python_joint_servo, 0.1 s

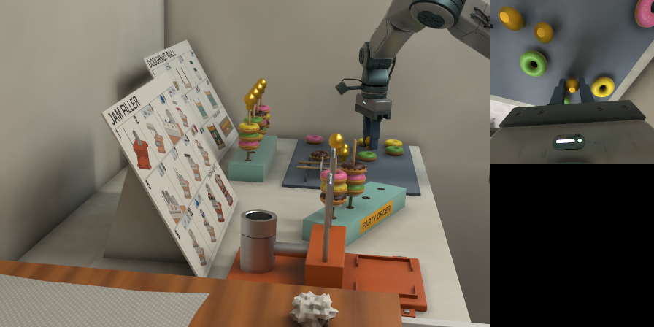R joints -12 58 -70 114 65 61 79, 422 -285 34, 0 -1 -100, 20 -98 1, 25. Torso joints 520. Base. Camera 923 1522 485, -9 -96 -27, -100 9 2
arm.servo_j([-0.201, 1.008, -1.221, 1.990, 1.132, 1.061, 1.372])
arm.gripper.move(0.025)
torso.move(0.520)
base.move(0.000, 0.000, 0.000)

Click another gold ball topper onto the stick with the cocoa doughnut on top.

arm.servo_j([-0.259, 0.985, -1.265, 1.947, 1.079, 1.113, 1.464])
arm.gripper.move(0.000)
torso.move(0.521)
